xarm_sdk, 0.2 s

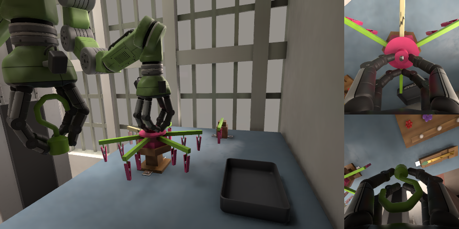R 488 -129 180, 0 0 -100, -9 -100 0, 24, tips 19 -20 147, 18 20 147, -18 9 143, -18 -10 144. L 478 146 127, 0 0 -100, 25 97 0, 23, tips 18 19 146, 18 -20 146, -18 -7 142, -18 7 141. Base. Camera 837 -264 283, -57 79 -21, 81 58 -5
right.set_servo_cartesian([488.2, -128.7, 180.3, 179.8, 0.2, -5.3])
right.set_gripper_position(163)
right.move_thumb(18.5, -20.2, 146.8)
right.move_index(18.4, 20.0, 146.6)
right.move_middle(-18.4, 9.4, 143.2)
right.move_ring(-18.4, -10.2, 143.7)
left.set_servo_cartesian([478.4, 146.1, 127.4, -179.8, 0.0, 165.4])
left.set_gripper_position(154)
left.move_thumb(18.4, 19.2, 146.2)
left.move_index(18.4, -19.6, 146.2)
left.move_middle(-18.4, -6.8, 141.5)
left.move_ring(-18.4, 6.7, 141.5)
base.move(0.0, 0.0, 0.0)

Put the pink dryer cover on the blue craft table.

right.set_servo_cartesian([488.1, -128.7, 180.4, 179.8, 0.2, -5.3])
right.set_gripper_position(63)
right.move_thumb(18.5, -12.5, 144.4)
right.move_index(16.4, 9.0, 142.7)
right.move_middle(-18.4, 9.5, 143.2)
right.move_ring(-18.4, -10.3, 143.1)
left.set_servo_cartesian([478.4, 145.8, 128.7, -179.8, 0.0, 165.4])
left.set_gripper_position(53)
left.move_thumb(18.4, 9.1, 142.3)
left.move_index(18.4, -4.3, 140.4)
left.move_middle(-18.4, -4.8, 141.4)
left.move_ring(-18.4, 4.3, 140.4)
base.move(-0.1, -0.1, 0.0)
